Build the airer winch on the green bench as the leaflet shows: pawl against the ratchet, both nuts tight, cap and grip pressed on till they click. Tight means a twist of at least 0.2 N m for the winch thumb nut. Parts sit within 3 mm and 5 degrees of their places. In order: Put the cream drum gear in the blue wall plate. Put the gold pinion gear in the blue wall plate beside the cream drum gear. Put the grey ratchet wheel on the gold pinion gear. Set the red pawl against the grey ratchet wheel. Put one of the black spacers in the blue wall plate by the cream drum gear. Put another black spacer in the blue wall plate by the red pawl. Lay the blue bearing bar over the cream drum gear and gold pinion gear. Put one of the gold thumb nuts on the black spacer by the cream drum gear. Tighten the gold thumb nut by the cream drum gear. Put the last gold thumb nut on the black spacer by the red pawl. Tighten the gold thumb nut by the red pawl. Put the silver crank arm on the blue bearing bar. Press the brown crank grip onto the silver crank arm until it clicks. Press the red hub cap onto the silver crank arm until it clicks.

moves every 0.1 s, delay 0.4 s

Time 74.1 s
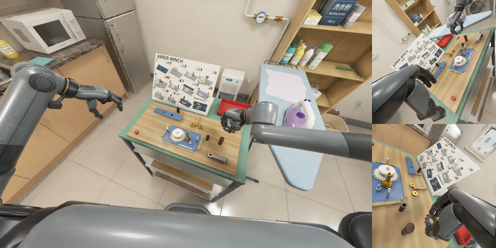C552 R548623344500600500467500594030t516520624i525564625m506568624r487542557e622548266 L418595341499600500424499435062t517493624i527414625m506414625r487460567e379585249

R451500498501513500500e458522538
R456502498501511499500e457517533
R463503497500509499500e462514525
R473505498500507500500e471512516
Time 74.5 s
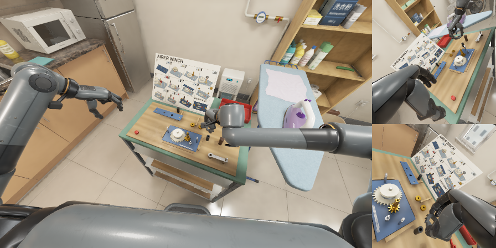C553 R525622343500600500488500599030t516520624i525564625m506568624r487542557e611559283 L418595341499600500424499435062t517493624i527414625m506414625r487460567e379585249

R482507499500505501500e480510509
R492505499500503500500
hold
hold
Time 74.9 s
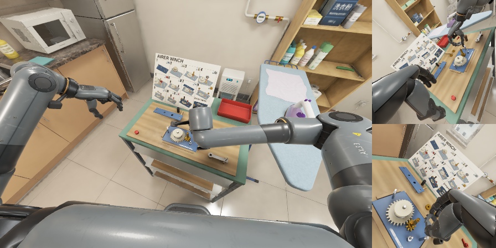C553 R506623342500600501505499600030t517520624i525564625m506567624r486543556e594567297 L418595341499600500424499435062t517493624i527414625m506414625r487460567e380585249

Rt500513498
hold
R501502500501498501500
R501505500501497501500
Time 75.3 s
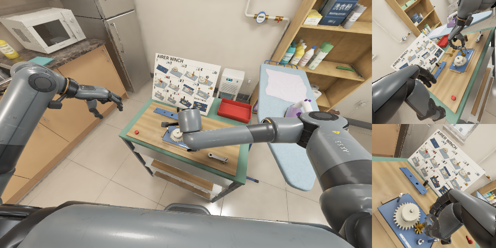C553 R501625342500600500511500599030t517520624i525564625m506567624r486543556e588570300 L418595341499600500424499435062t517493624i527414625m506414625r487460567e380585249

R501508499
R501508500
R500508500
R500507500
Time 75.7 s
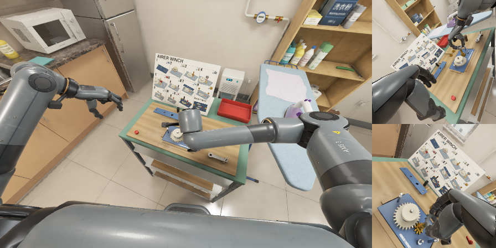C553 R501625342500600501509499600030t516519624i525564625m506567624r486543556e589570299 L418595341499600500424499435062t517493624i527414625m506414625r487460567e380585249

R500505500
R500504500
hold
hold
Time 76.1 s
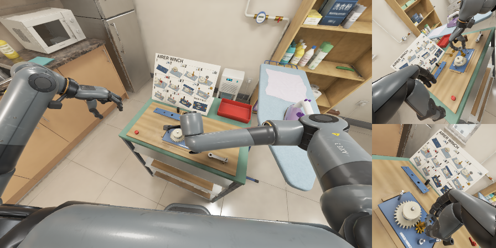C553 R501629342499600501508499600030t516519624i525564625m506567624r486543556e589572298 L418595341499600500424499435062t517493624i527414625m506414625r487460567e380585249

hold
R500500500499501500500
R500500500499502500500
R499504499500502500500
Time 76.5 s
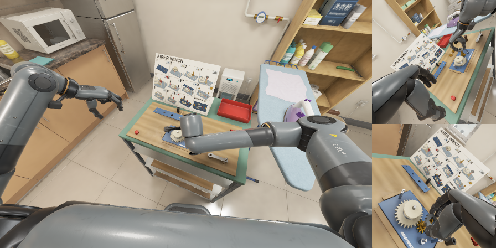C553 R501631342499600501508499600030t516519624i525564625m506567624r486543556e589572298 L418595341499600500424499435062t517493624i527414625m506414625r487460567e380585249

R499508499
R500509500
R500508500
R500506500
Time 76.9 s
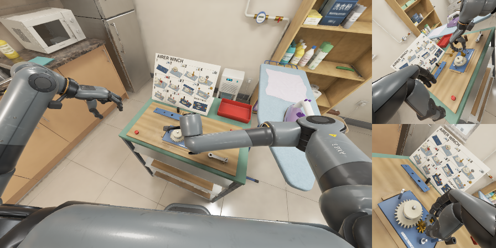C553 R501631342499600501510500600030t516519624i525564625m506567624r486543556e588573298 L418595341499600500424499435062t517493624i527414625m506414625r487460567e380585249

R501505500
hold
hold
Rt502514497i500494498
